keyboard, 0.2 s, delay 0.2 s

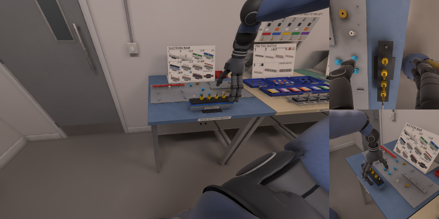R 350 315 568, 1 100 0, 9 0 -100, 152, tips 0 -89 178, 15 87 179, -15 87 179. Base. Camera 428, 0 63 78, 100 0 0

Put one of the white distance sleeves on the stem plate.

> d1 r4 x11 thumb 0 11 0 index 0 -11 0 middle 0 -11 0
